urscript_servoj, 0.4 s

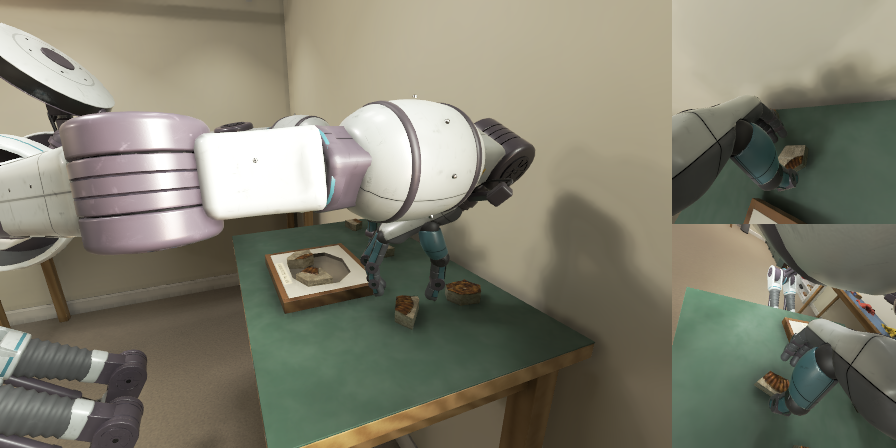R joints -36 121 70 65 129 -113 -128, 710 -542 60, 0 1 -100, -74 67 1, 67, tips 21 14 153, 30 102 155, 6 102 155. L joints 135 -10 -94 63 64 -97 102, 834 -280 56, 0 0 -100, -86 -51 1, 63, tips 21 -16 153, 30 -100 155, 6 -100 155. Torso joints 267. Base. Camera 394 -943 333, 41 86 -30, 90 -43 -3
servoj([-0.6277, 2.1094, 1.2184, 1.1392, 2.2545, -1.9791, -2.2261]) # right
rq_move(112) # right
set_thumb([0.021, 0.014, 0.153]) # right
set_index([0.030, 0.102, 0.155]) # right
set_middle([0.006, 0.102, 0.155]) # right
servoj([2.3638, -0.1750, -1.6431, 1.1074, 1.1233, -1.6928, 1.7752]) # left
rq_move(120) # left
set_thumb([0.021, -0.016, 0.153]) # left
set_index([0.030, -0.100, 0.155]) # left
set_middle([0.006, -0.100, 0.155]) # left
set_torso([0.267])
set_base([0.000, 0.000, 0.0000])

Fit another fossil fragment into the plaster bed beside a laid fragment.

servoj([-0.6229, 2.1099, 1.2106, 1.1441, 2.2480, -1.9723, -2.2256]) # right
set_middle([0.006, 0.103, 0.155]) # right
servoj([2.3586, -0.1752, -1.6451, 1.1085, 1.1193, -1.6901, 1.7782]) # left
rq_move(123) # left
set_thumb([0.021, -0.017, 0.153]) # left
set_index([0.030, -0.099, 0.155]) # left
